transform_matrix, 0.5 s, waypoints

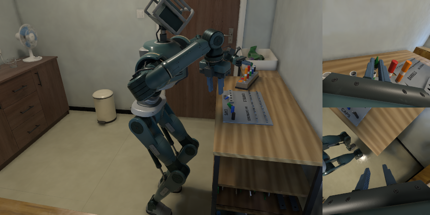R 369 -335 1112, 8 15 -99, 91 -42 1, 36. L 485 598 946, 86 -50 -10, -50 -86 0, 12. Base. Camera 488 -1220 1486, -33 83 -45, 93 35 -5
right matrix: 0.411 0.908 0.077 0.369 0.895 -0.418 0.155 -0.335 0.172 0.005 -0.985 1.112; gripper: 0.036
left matrix: 0.086 -0.503 0.860 0.485 -0.055 -0.864 -0.500 0.598 0.995 -0.004 -0.102 0.946; gripper: 0.012
base: 0.000 0.000 0.000

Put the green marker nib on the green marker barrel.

left matrix: 0.087 -0.503 0.860 0.484 -0.054 -0.865 -0.500 0.598 0.995 -0.003 -0.103 0.931; gripper: 0.000
